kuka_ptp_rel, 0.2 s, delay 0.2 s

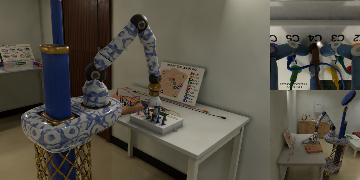R joints 37 35 12 130 -24 17 -64, 367 -153 56, 0 0 -100, 51 86 0, 23, tips 0 -20 132, 16 9 132, -17 9 132. Torso joints 592. Base. Camera -665 -981 614, 69 66 -28, 70 -72 3

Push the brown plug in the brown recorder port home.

PTP_REL {A1 0.27, A2 -0.42, A3 0.25, A4 0.20, A5 0.09, A6 0.24, A7 -0.14}
GRIP(21.5)
SET_thumb({thumb_x 0.0, thumb_y 2.3, thumb_z -0.6})
SET_index({index_x -2.7, index_y -1.3, index_z -0.9})
SET_middle({middle_x 0.9, middle_y -0.9, middle_z -0.4})
